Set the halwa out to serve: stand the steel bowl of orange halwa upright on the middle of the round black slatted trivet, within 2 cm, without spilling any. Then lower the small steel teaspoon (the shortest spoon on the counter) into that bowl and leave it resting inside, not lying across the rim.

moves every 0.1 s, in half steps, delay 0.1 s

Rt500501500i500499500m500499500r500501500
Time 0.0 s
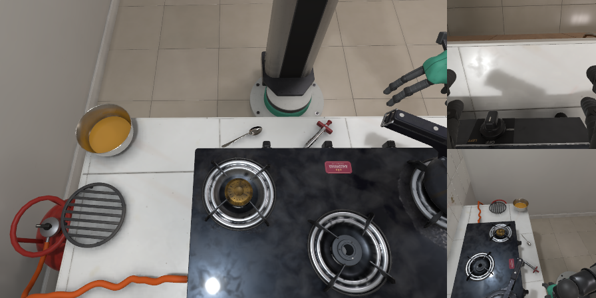C566 R620657355500600500600500499126t518426647i518574647m482574647r482426647e614596379

R485500500500506500500t500509500i500491500m500491500r500509500
R461500500499512502500t500512500i500488500m500488500r500512500
R432500500497522503500t500511500i500489500m500489500r500511500
R410500501496530505500t500508499i500490499m500490499r500510499
R399500501496534505500t500506500i500489500m500489500r500511500
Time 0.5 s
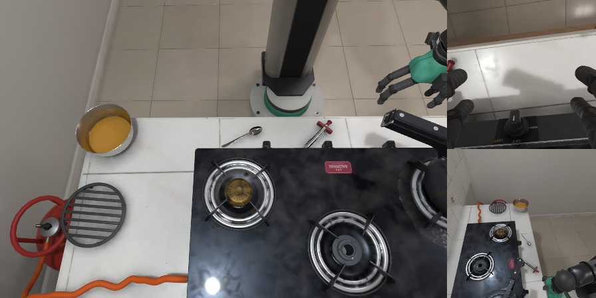C566 R606657355498600498599502483104t518440647i518560647m482560647r482440647e604596381

R397500500493536506500t500505500i500489500m500489500r500511500
R399500501493536506500t500506500i500488500m500488500r500512500
R401498502494536504500t500507500i500489500m500489500r500511500
R403498501494536504500t500508500i500489500m500489500r500511500
R406498500493536506500t500508500i500488500m500488500r500512500
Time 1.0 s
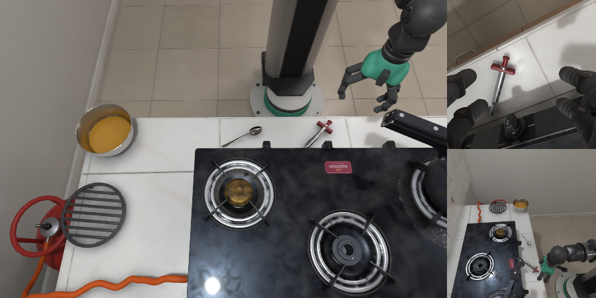C566 R578657355494600494587503450077t518450647i518543647m482543647r482457647e583596384

R406498500493536506500t500509500i500488500m500488500r500512500
R408498500492536503500t500509500i500488500m500488500r500512500
R408498500492536503500t500509500i500495500m500495500r500505500
R410498501492536503500t500512500i500495500m500495500r500505500
R410498499492534503500t500512500i500497500m500497500r500503500
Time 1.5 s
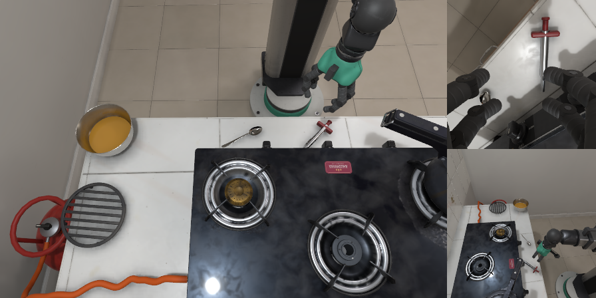C566 R555656355489599491567501426052t518462647i518530647m482530647r482470647e568596385

R410498499490534502500t500503499i500492498m500492498r500508498
R410496499490536502500t500511497i500479494m500479494r500521494
R412496500490536502500t500504499i500494499m500494499r500506499
R412496500490536502500t500513497i500487496m500487496r500513496
R410496501490534502500t500498502i500511503m500511503r500489503
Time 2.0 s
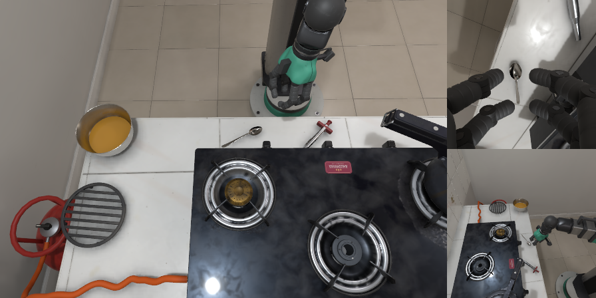C566 R528656355483598486535493407024t518477645i518516644m482516644r482484644e547596387

R410496501490534502500
R412496500489536500500i500512503m500512503r500488503
R410496499489536500500
R410496501488534501500t500499500
R410496501487534501500
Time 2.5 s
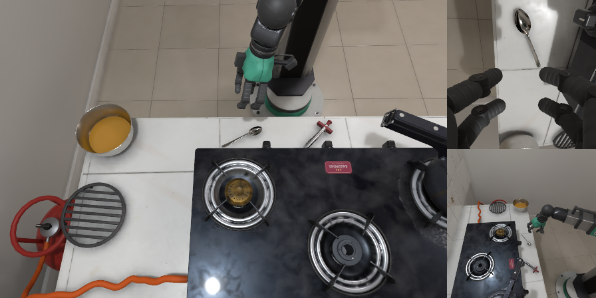C566 R505655355479596483506484401036t518474647i518526646m482526646r482474646e532596388

R410496501487534499500
R409496499487534499500
R409494499487534499500
R408494500487534501500
R405496501485534500500
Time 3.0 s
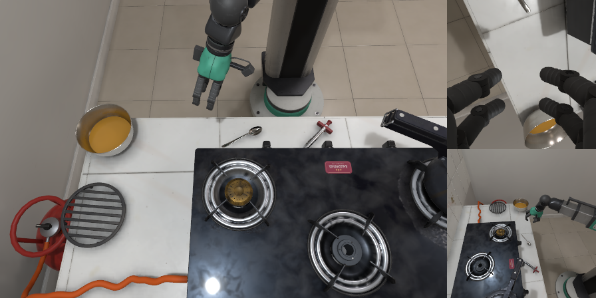C566 R479653355474594479474472408037t518473647i518526646m482526646r482474646e512596388

R403496501486534498500
R403494501486534498500
R402492500486532498500
R399492501486532496500
R402494500486532496500
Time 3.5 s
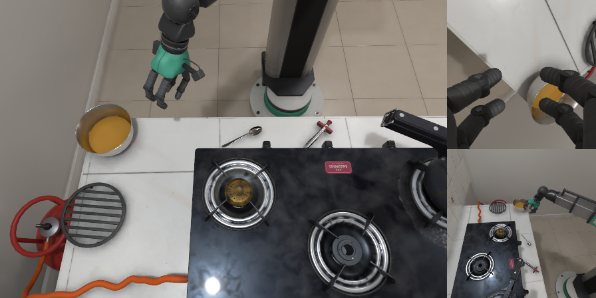C566 R452652355469592475446461425037t518473647i518526646m482526646r482474646e491596389

R410494499486528498500
R428494500487522499500
R445496500492516499500
R467498501496510498500
hold
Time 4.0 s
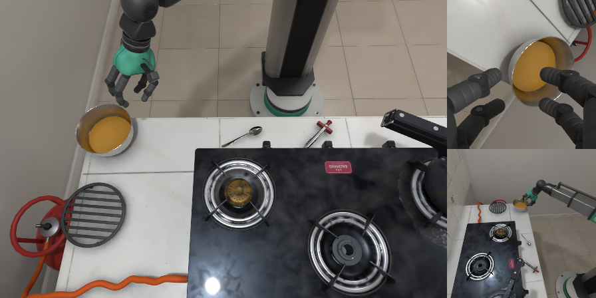C566 R431651355466590473430456444037t518473647i518526646m482526646r482474646e471596389

hold
hold
R496500500
R470500504
R447500507
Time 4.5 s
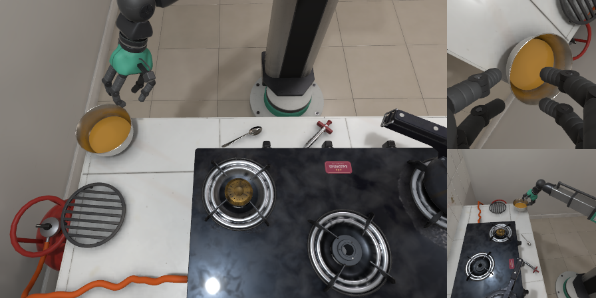C566 R428651356466590473430456444037t518473647i518526646m482526646r482474646e468596389

R442500507
R452500505
R472500505
hold
hold
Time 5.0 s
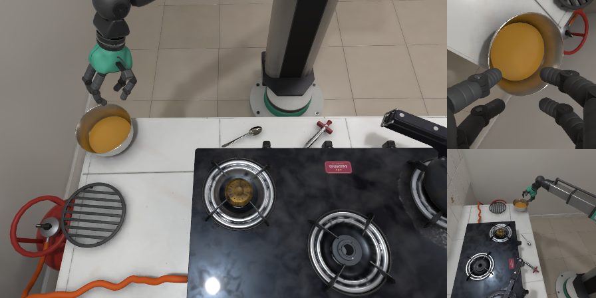C566 R418651357466590473430456444037t518473647i518526646m482526646r482474646e459596390

hold
hold
R500506500e502508501
R500520500e500520500
R500536500e500534500
R500546500e499542497
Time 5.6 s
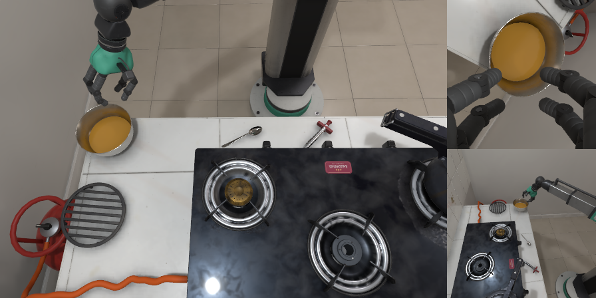C566 R418654357466590473430456444037t518473647i518526646m482526646r482474646e459600390

R500556500e495544496
R500558500e494544495
R498552499e497544497
R500552500e500542500
R500552500e500542500
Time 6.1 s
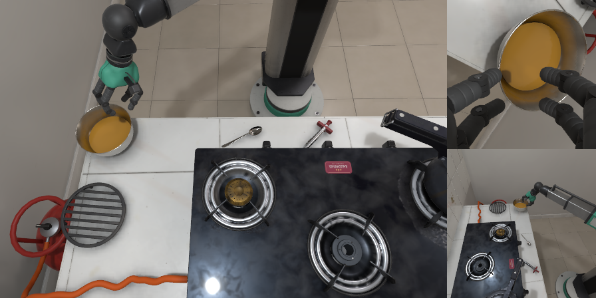C566 R418666357467591474429458443037t518473647i518526646m482526646r482474646e458610389

R500554500e499544497
R500552500e501544498
R500550500e500542500
R500546500e504544502
R500536500e505540502
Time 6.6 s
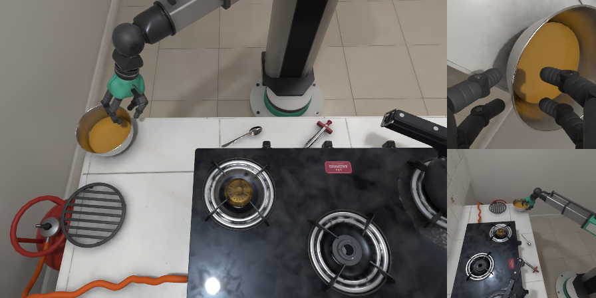C566 R418679357467590473429457444037t518473647i518526646m482526646r482474646e458625389

R500520500e504522502
hold
hold
Rt500505500i500495500m500495500r500505500
hold
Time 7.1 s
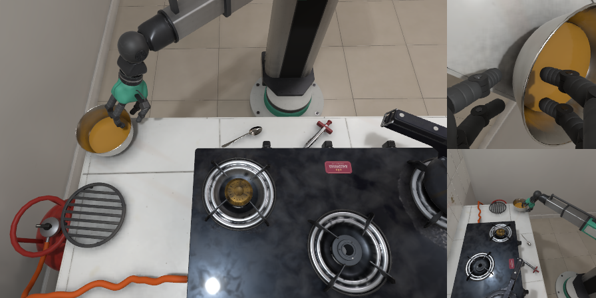C566 R418683357466590473430456444037t518473647i518526646m482526646r482474646e459628390

Rt500505500
Rt500505500i500495500m500495500r500505500
Rt500505500i500496500m500496500r500505500
Rt500505500i500496500m500496500
Rt500505500i500495500m500495500r500505500
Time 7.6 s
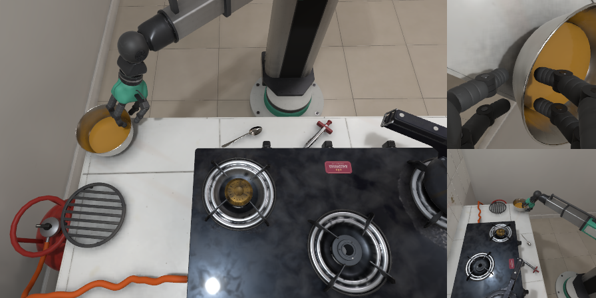C566 R418683357466590473430456444021t518482647i518519646m482519646r482481646e459628390

Rt500505500r500505500
Rt500505500i500495500m500495500
Rt500505500i500495500m500495500r500505500
Rt500505500i500495500m500495500r500505500
Rt500505500i500495500m500495500r500505500
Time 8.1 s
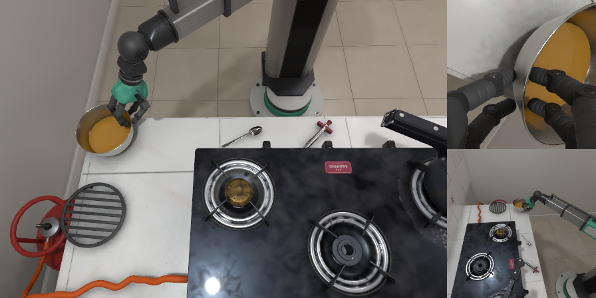C566 R418683357466590473430456444007t518489647i518513646m482513646r482487647e459628390

Rt500501500i500495500m500495500r500505500
Rt500500499i500495500m500495500r500505500
Ri500500499m500495500r500502500
Rt500508497i500491496m500492496r500509496
Rt500518492i500477488m500478488r500523487
Rt500526485i500465477m500467476r500535476
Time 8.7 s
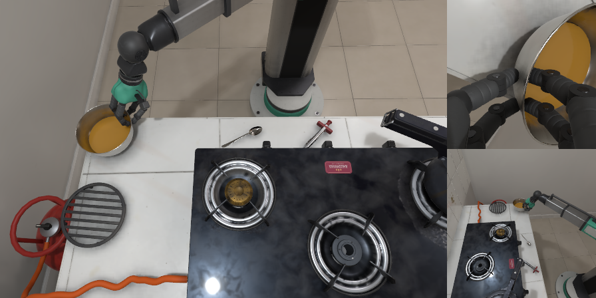C566 R418683357466590473430456444000t519493646i518508646m482507646r482492646e459628390

Rt500526484i500463475m500464474r500537474
Rr500535475
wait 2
R500498500r500534476
R500488500e502488501
R500470500e504472502
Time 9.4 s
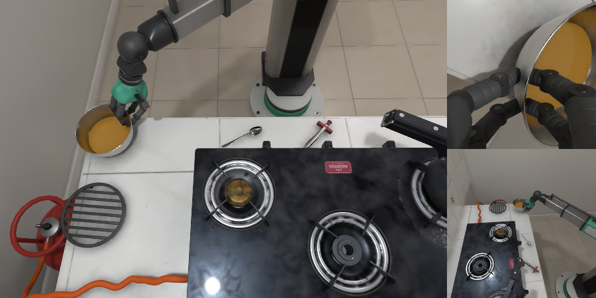C566 R418682357466590473430456444000t519494645i518508646m482507646r482494645e459627390

R502454501e505460502
R502448501e507456503
R500448500499500502500e506456505
R500456500e504460502
R502472501499500502500t499524486i500463474m500463473e502476501
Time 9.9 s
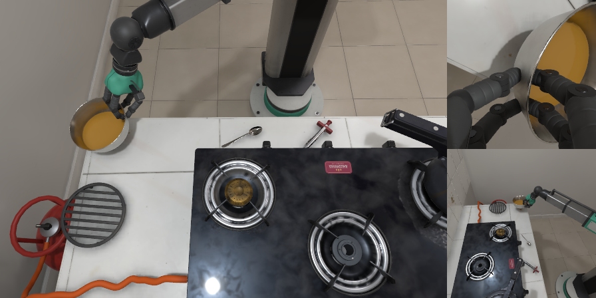C566 R418670357466590473430456444000t519494645i518508646m482507646r482494645e459615389

Re504494502
hold
R500500500
hold
hold
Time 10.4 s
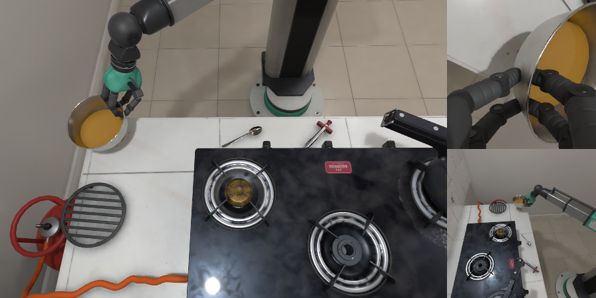C566 R418669357466590473430456444000t519494645i518508646m482507646r482494645e459614389

R500498491
R498498475497498503500
R497498453497496503500
R494496434497494503500
R491494422497494503500
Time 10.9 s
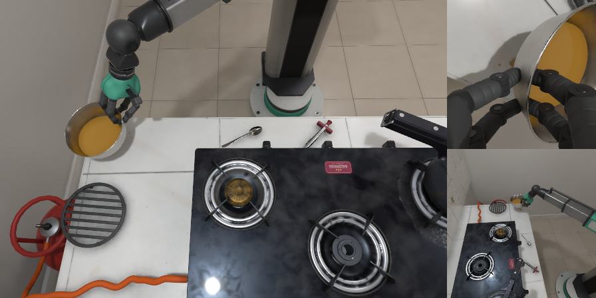C566 R417669347466589471432455442000t519494645i518508646m482507646r482494645e457614381

R493494418497494503500
R493494418498492504500
R492494420497492503500
R492496420497494503500t499523487m501463472
R494496421497494503500
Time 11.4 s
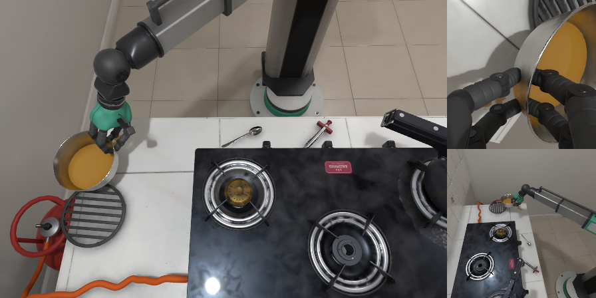C566 R415669325467589468436454439000t519494645i518508646m482507646r482494645e453614362

R495496419497492503500
R495496419497492503500
R493496427496494505500
R496496441496496505500
R496494459497496503500
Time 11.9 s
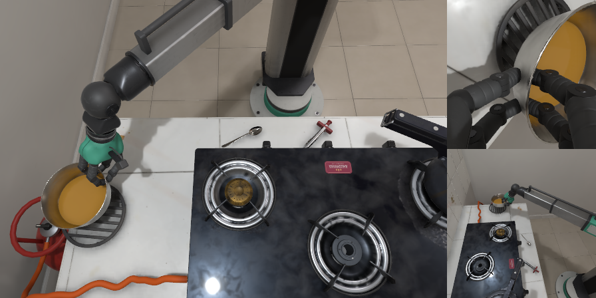C566 R413668304467587464441451436000t519494645i518508646m482507646r482494645e450614344

R498494471
R499496482
hold
Ri501463474m501462471r501534477
R502498501
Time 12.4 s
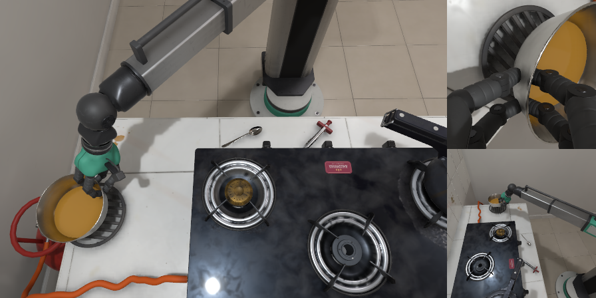C566 R413668299467587464441451435000t519494645i518508646m482507646r482494645e450614340

hold
R500502500
R500516500e499520502
R502534501e500534500
R502544501e500544500
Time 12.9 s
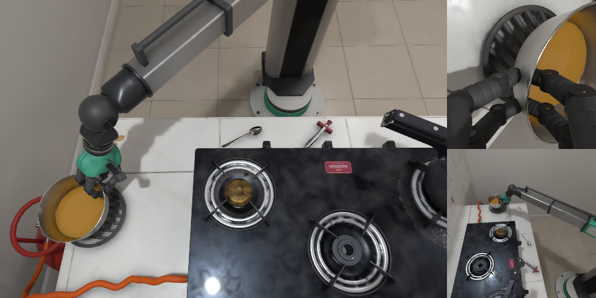C566 R413672299467587464441451435000t519494646i518508646m482507646r482494645e450618340

R500542500e500544500
R500530500e499532502
R501512503e500516500
R501500503
hold
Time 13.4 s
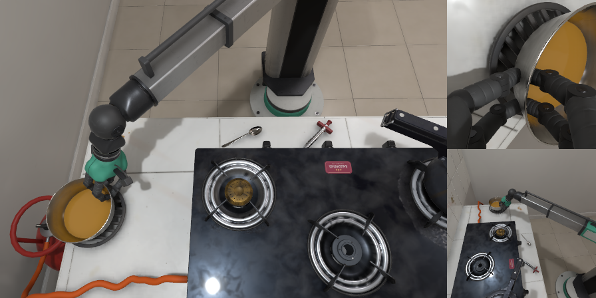C566 R413679299467587463441451436000t519494645i518508646m482507646r482494645e450625340

hold
hold
R500502500501500498500t499519491i501469480m501468480r501529484
Rt499502501i501484493m501483491r501512495
Rt499471508i500522507m500520506r500479506
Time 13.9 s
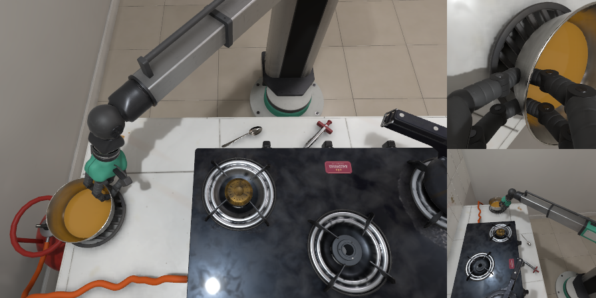C566 R413679299468588464441452435000t519494646i518508646m482507646r482494646e449625340

Rt500449505i500554504m500550505r500443504
Rt500443500i500557502m500562501r500435500
Rt500461496i500543497m500543498
Rt500478494i500526494m500528494r500476494
Rt500490496m500513496
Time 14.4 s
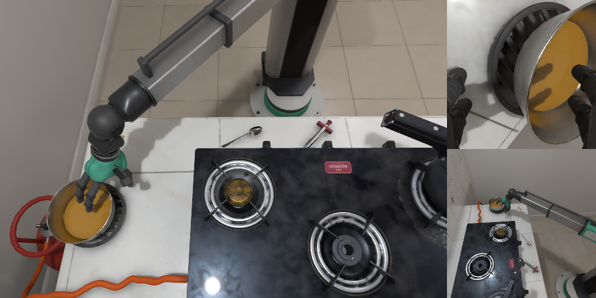C566 R413679299468588464441452435119t518431649i518566649m482566649r482429648e449625340

hold
R500496500
R500484500e503484499
R500466500e502468501
R500454500e502458501
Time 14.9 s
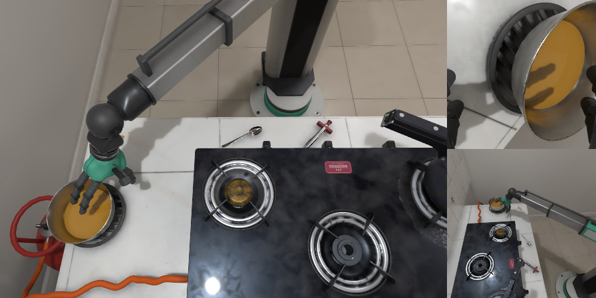C566 R413675299468587464441451435126t518426646i518574647m482574647r482427647e449622340

R500452500e502456501
R500458500e500458500
R500472500e501472498
R500488500
hold
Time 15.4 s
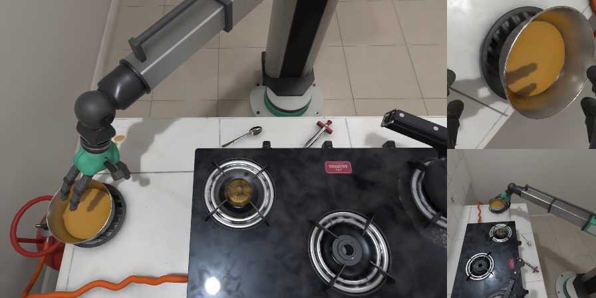C566 R413666299468587464441452435126t518426646i518574647m482574647r482427647e449613340

hold
R511502514499508497500t500507500i500494500m500494500r500506500
R526502529496516494500t500513500i500488500m500488500r500512500
R540502542493524490500t500512500m500489500r500512500
R546504549492532488500t500509500i500490499m500490499r500511499
